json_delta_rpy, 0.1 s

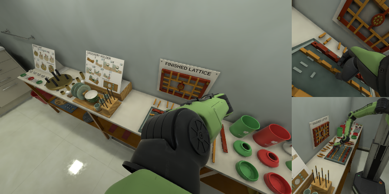R 123 -560 50, -2 -6 -100, 3 -100 6, 23, tips 15 28 124, 23 66 126, 6 66 126, -10 40 66. Base. Head -65 48. Camera 83 -72 822, 28 -61 -74, -91 -42 0

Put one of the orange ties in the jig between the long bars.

{"arm": {"position": {"x": 0.4, "y": -0.3, "z": 4.0}, "rotation": {"roll": -0.4, "pitch": -0.3, "yaw": -0.3}, "grip": 0.25}}
